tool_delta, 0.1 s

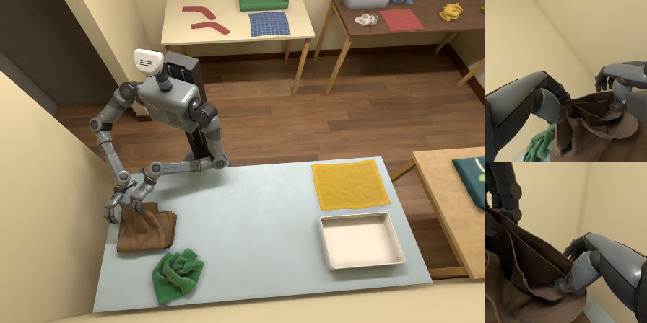R -658 1233 313, 24 62 -75, -45 -61 -65, 47, tips 17 15 124, 26 78 125, 6 80 125, -15 78 121. L -549 1165 352, -25 77 -59, 31 64 70, 0, tips 17 -42 121, 25 -58 125, 6 -58 125, -13 -52 121. Base. Camera 1329, 0 88 47, 100 0 0

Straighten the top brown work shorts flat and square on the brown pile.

R498506496501498495492t500507499i500496500m500497499r500495500 L500500500t503474487i498519492m500510496r500500499 B500500500
